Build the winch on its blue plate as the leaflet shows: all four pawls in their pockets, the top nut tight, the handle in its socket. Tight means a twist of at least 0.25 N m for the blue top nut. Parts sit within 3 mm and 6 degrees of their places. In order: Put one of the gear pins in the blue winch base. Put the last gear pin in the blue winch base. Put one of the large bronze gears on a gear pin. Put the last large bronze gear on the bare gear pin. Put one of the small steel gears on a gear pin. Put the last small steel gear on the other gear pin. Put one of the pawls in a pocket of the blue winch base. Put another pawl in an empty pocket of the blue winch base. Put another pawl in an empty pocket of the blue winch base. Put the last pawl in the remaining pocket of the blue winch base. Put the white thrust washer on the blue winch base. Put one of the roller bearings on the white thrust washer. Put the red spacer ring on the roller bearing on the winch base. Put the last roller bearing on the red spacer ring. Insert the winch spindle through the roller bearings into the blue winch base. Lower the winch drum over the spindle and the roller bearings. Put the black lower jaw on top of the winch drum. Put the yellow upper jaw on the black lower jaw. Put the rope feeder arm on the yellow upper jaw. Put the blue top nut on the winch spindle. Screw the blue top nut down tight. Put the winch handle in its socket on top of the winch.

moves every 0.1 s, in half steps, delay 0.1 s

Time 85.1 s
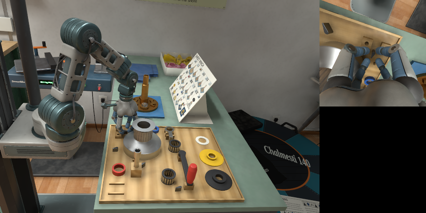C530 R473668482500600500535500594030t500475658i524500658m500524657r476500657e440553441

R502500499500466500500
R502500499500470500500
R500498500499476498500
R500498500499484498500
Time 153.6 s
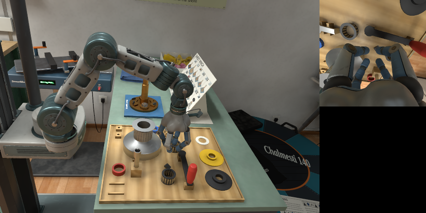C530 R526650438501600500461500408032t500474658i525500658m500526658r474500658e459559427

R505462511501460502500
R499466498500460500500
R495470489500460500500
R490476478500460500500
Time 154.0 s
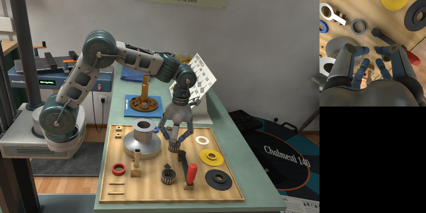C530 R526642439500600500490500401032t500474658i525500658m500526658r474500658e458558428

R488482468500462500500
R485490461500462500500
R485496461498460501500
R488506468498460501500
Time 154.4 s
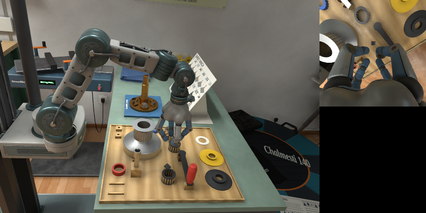C530 R523639432500600500522500402032t500474658i525500658m500526658r474500658e454556424

R492514477500460500500
R494522487500460500500
R498528495500460500500
R501534502500460500500
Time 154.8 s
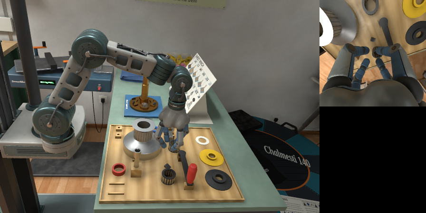C530 R522642428500600500546500411032t500474658i525500658m500526658r474500658e453556422

R503538507500462500500
R503540512500464500500
R504538514500468500500e514516502
R505530511500474500500
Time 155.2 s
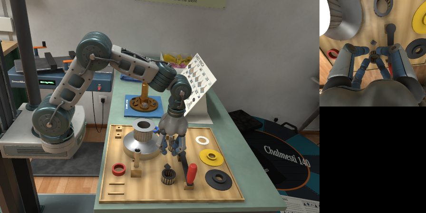C530 R523650430500600500568500427032t500474658i525500658m500526658r474500658e455558423

R503522507500482500500
hold
hold
R500500500
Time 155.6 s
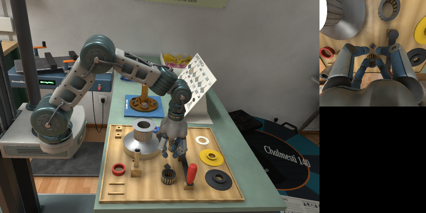C530 R523654432500600500576500435032t500474658i525500658m500526658r474500658e458560423

R500500500500500500500
hold
Rt500497501i505500502m500503501r495500502
Rt500481505i522500505m500519505r481500505
Rt500458506i567500500m500544506r436500501
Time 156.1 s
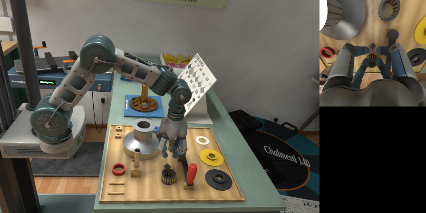C530 R523654432500600500576500435041t500470659i531500659m500530659r469500660e458560423

Rt500447502i578500491m500556501r413500484
Rt500454496i571500481m500549496r430500482
Ri545500478
Rt500485495m500516495r486500491
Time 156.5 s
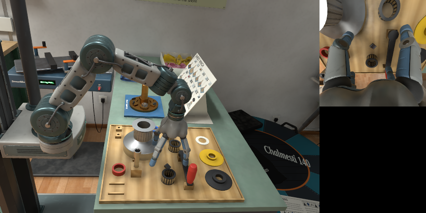C530 R523654432500600500576500435153t500413660i612500648m500586660r389500648e458560423

Ri512500490m500508497r488500491
Rr490500492
Rt500511499m500490499
Rt500512500i502500498
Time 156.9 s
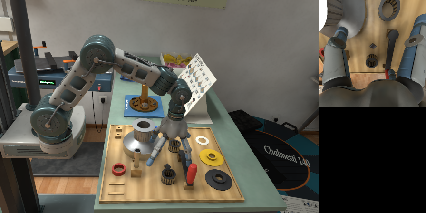C530 R523654432500600500576500435160t500409658i623500639m500591658r377500639e458560423

Rt500511500m500489500
Rt500511500m500489500
Rt500511500m500488500
Rt500511500m500489500
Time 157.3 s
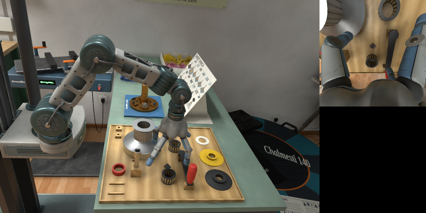C530 R523654432500600500576500435131t500425658i624500638m500576658r376500639e458560423

Rt500511500m500489500
Rt500511500m500489500
Rt500511500m500489500
Rt500511500m500489500
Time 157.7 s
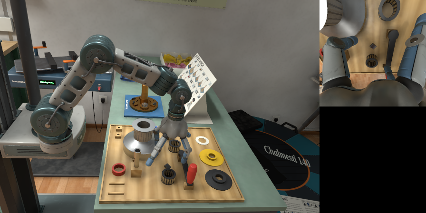C530 R523654432500600500576500435105t500439658i624500638m500563658r376500639e458560423

Rt500511500m500489500
Rt500512500m500488500
Rt500512500m500488500
Rt500513500m500488500
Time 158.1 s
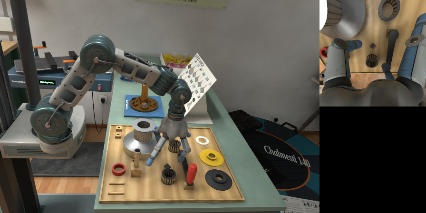C530 R523654432500600500576500435078t500453658i624500638m500550658r376500639e458560423

Rt500513500m500488500
Rt500513500m500487500
Rt500512500m500487500
Rt500506500m500488500
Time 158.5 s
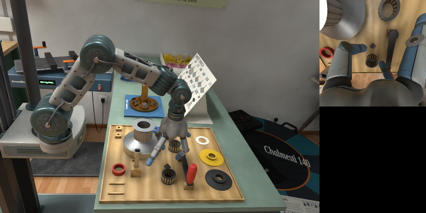C530 R523654432500600500576500435052t500467658i624500638m500538658r376500639e458560423

Rt500503499m500496499
Rt500507497i498500502m500491496r501500501
Rt500503499i499500500m500496499r500500499
Rt500506498i498500502m500491497r501500501
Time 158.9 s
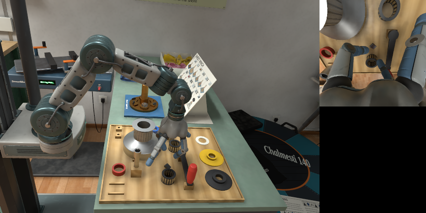C530 R523654432500600500576500435032t500476656i623500639m500527656r377500639e458560423

Rt500507498i496500504m500488496r505500504
Rt500508497i493500506m500487495r507500506
Rt500494502i502500498m500505503r498500498
R500502500
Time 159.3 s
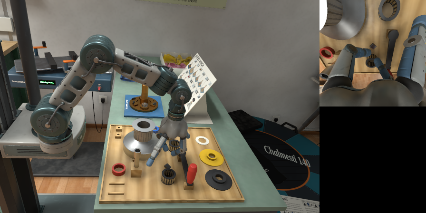C530 R523654432500600500576500435016t500481654i619500643m500516653r381500643e458560423

R502516504m500511505
R503530507t500497501
R503544507
R501548502
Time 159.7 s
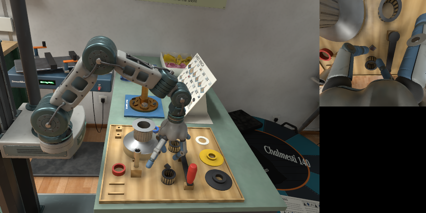C530 R524658432500600500576500435035t500473657i624500638m500527657r376500638e459561424

R496540495
R497528493
R496514495
R499506498
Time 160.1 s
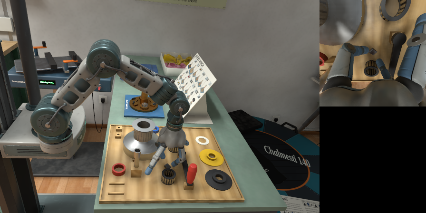C530 R523666432500600500576500435035t500472657i624500638m500527658r376500638e462564424

hold
hold
R500512500500496500500
R500526500500492500500
R500528500
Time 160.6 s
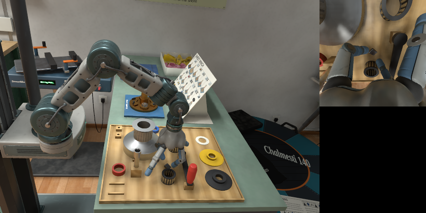C530 R523668432500600500577500436036t500472657i624500638m500527658r376500638e463564424

R500522500
R500510500
hold
hold
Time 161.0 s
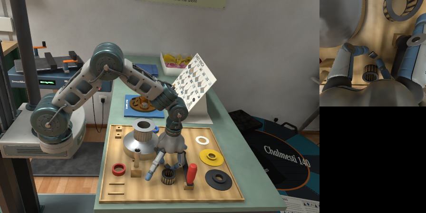C530 R523671432500600500578500437035t500472657i624500638m500527657r376500638e464565424

Rt500505500m500495500
hold
Rt500505500m500495500
Rt500505500m500495500
Rt500505500m500495500
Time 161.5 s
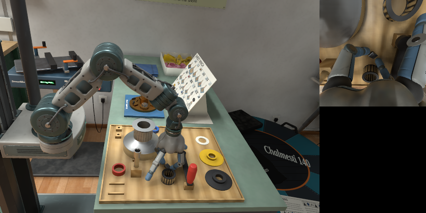C530 R523671432500600500578500437026t500478657i624500638m500522658r376500638e464565424

Rt500505500m500495500
Rt500505500m500495500
Rt500505500m500495500
Rt500505500m500495500
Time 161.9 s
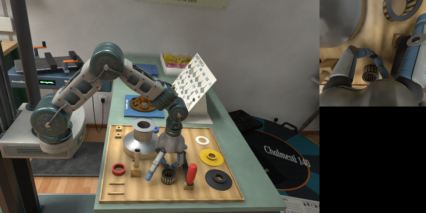C530 R523671432500600500578500437014t500483658i624500638m500517658r376500638e464565424

Rt500500499m500494500
Rt500499499m500494499
Rm500493499
Rm500493499
Rm500494499
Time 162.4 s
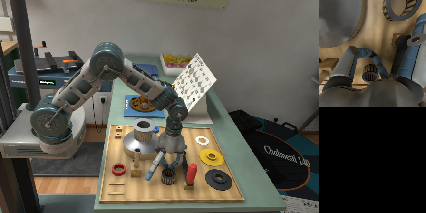C530 R523671432500600500578500437010t500482658i624500638m500511659r376500638e464565424

Rt500503499i499500501m500495497r501500501
Ri496500504r504500504
Ri494500506r505500505
Rr507500506
Ri498500502r503500503
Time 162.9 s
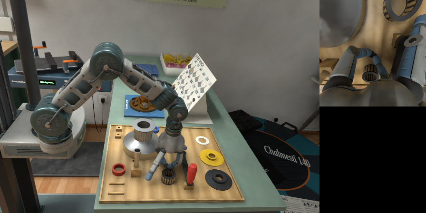C530 R523671432500600500578500437010t500482658i619500643m500512658r380500642e464565424

hold
Rr502500501
Rr501500500
R500492500
R500484500r503500502
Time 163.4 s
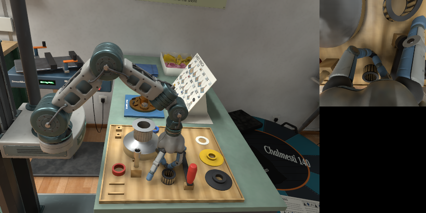C530 R523671432500600500578500437010t500482658i619500643m500512658r383500644e464565424

R500476500
R500474500
R498474501
R499472503
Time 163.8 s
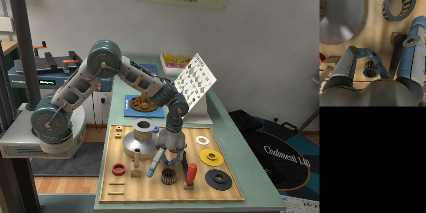C530 R523666432500600500578500437010t500483658i619500643m500512658r386500646e462563424

R495462504500502500500
R496454506
R494450507500504500500
R494450507500504500500
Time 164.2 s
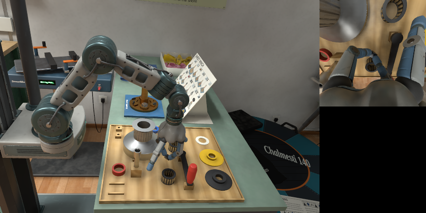C530 R522658433500600500577500437010t500483658i619500643m500512658r386500646e459561424

R494448507500504500500
R492448508500504500500
R491450508500504500500e478492499
R488452512501504502500e477494497
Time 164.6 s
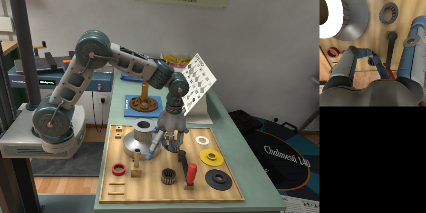C530 R521646434501600500575499434010t500483658i619500643m500512658r386500646e453557424

R484454514501504502500
R482456519500504500500
R477460523498504501500
R473466527498504501500
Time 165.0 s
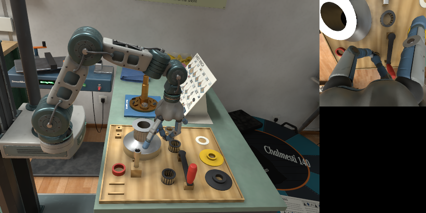C530 R517637438501600500573499432010t500483658i619500643m500512658r386500646e448554425

R467474530501504502500
R466482532501504502500
R463490534501504502500
R463498534500506500500
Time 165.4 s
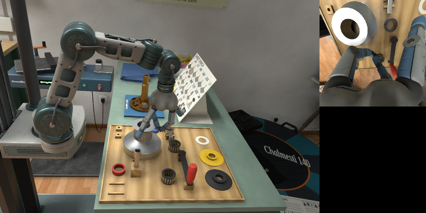C530 R510633445500600500571500429010t500483658i619500643m500512658r386500646e442552425

R464508533500506500500
R465514531
R473520523501504502500
R482522514
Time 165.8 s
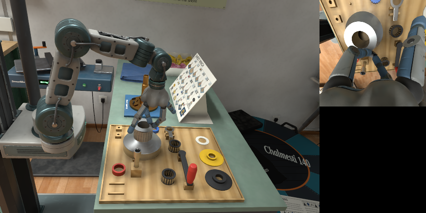C530 R503635451500600500568500427010t500483658i619500643m500512658r386500646e438551426

hold
R498506501
R500500500
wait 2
R500506500
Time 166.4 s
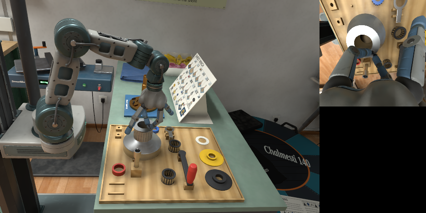C530 R502637452500600500568500426010t500483658i619500643m500512658r386500646e438551426

R500512500
R500514500
R500512500m500497499
R500508500t500501500m500499500
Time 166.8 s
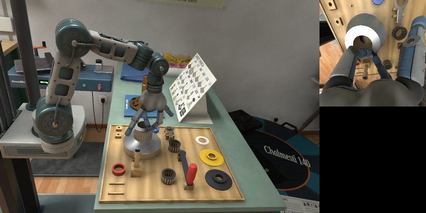C530 R502639452500600500568500427010t500483658i619500643m500512658r386500646e439551426

Rt500499500m500501500
Rt500497500m500503500
Rt500494500m500506500
Rt500486499i503500498m500519499r495500496
Rt500490500i504500496m500520499r493500494
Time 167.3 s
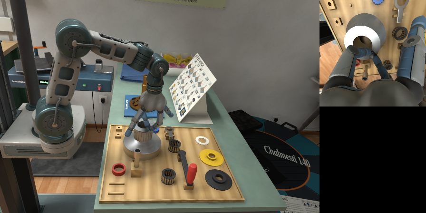C530 R502640452500600500568500427014t500480658i619500643m500513658r386500646e439551426

Rt500496500m500514499r492500494
Ri503500497m500503500
Rt500502500i502500498r496500497
Rm500497501r498500498
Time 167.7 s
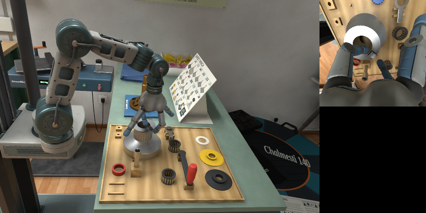C530 R502640452500600500568500427040t500471658i622500640m500531657r378500640e439551426

Ri501500499m500498500
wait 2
R499500498508502494500
R497500497517502488500
R495500493526504484500
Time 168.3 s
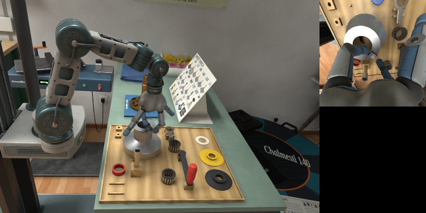C530 R502640452501600502568500426037t500472658i624500638m500528657r376500639e438551426

R496502495531504482500
R498502495535504480500
R495502493534504478500
R497502493537504479500
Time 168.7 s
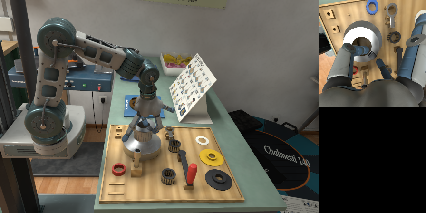C530 R502641451516596524566508425037t500472658i624500638m500528657r376500638e427550418

R498502495537504479500
R498502495535502480500
R496502495533502481500
R498502496528502485500
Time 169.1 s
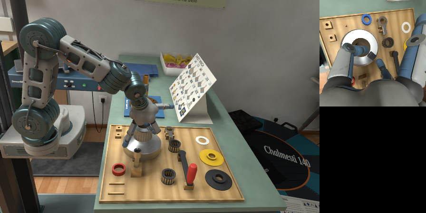C530 R502641451528586543566515426037t500472658i624500638m500528657r376500638e423550414

R498502496521502488500
R499508498512502493500
R499512498
R500510500502500499500
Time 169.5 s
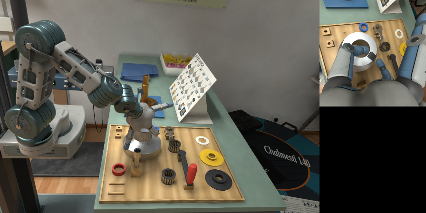C530 R501641451536575555566520428037t500472658i624500638m500528657r376500638e423551411

hold
hold
Rt500505500m500495500
hold
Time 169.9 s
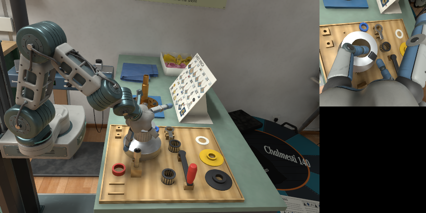C530 R501643451536575555566521428035t500473658i624500638m500527657r376500638e423551411

Rt500505500
Rt500506500m500495500
Rt500505500m500495500
Rt500506500m500495500
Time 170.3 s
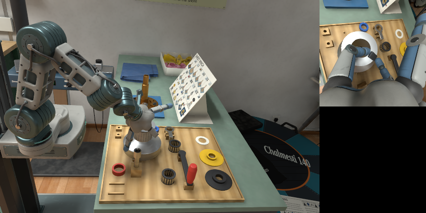C530 R501643451536575555566521428022t500480658i624500638m500521658r376500638e423551411

Rt500502499m500499499
Rt500504498i498500502m500494497r501500501
Rt500506496i494500505m500490495r505500505
Ri493500506r507500506
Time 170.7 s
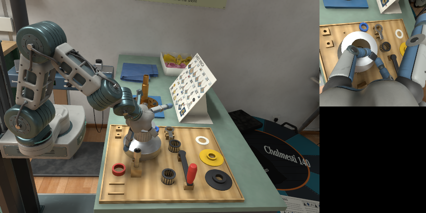C530 R501643451536575555566521428021t500481658i623500639m500521657r377500639e423551411

Ri493500506r507500506
Rt500505498i493500505r507500506
Ri493500505m500490495r507500505
Ri493500505r506500505
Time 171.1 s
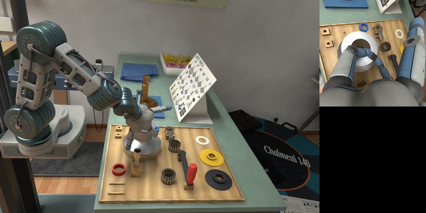C530 R501643451536575555566521428020t500482657i613500647m500521657r386500647e423551411

R500494500i493500505r505500504
R500486500497500503500i493500505m500491496r506500504
R501484502492500506500i494500504r502500502
R503488503485498511500i497500502
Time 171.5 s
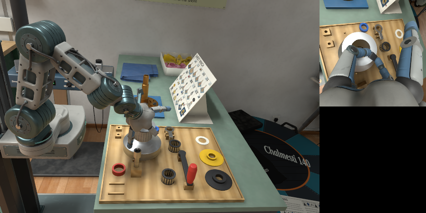C530 R502641451535577553566520428020t500481657i606500652m500520657r392500651e422551412

R503494503478496519500i500500499r501500500
R503494503472496521500i501500499r499500499
R504496505470496522500i500500499r500500499
R502496505469498524500i496500502r504500502
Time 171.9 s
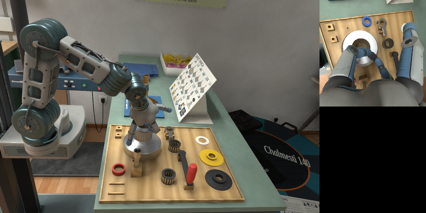C530 R502640451522589540566516426020t500481657i605500652m500520657r392500650e425550415

R504498505469498524500i495500503r506500504
R505498507469496524500i494500503r508500504
R504498505469496524500
R504498505469496524500r502500501
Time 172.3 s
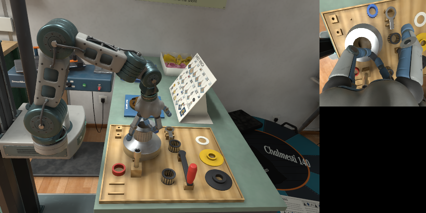C530 R502639451505598520565512425020t500481657i599500655m500520657r399500654e434551421

R504498505469496524500i498500501r503500501
R504500505469496524500
R504502505469496524500e558520542
R504502505469496524500
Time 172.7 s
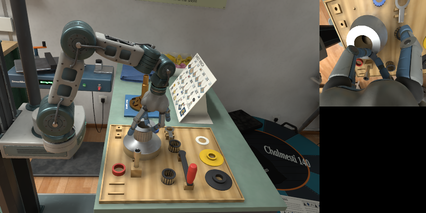C530 R502639451487599499565508424020t500481657i598500656m500520657r402500655e446553428

R504502505469496524500
R505502507469496524500
R505504507471496524500
R502504505473496523500
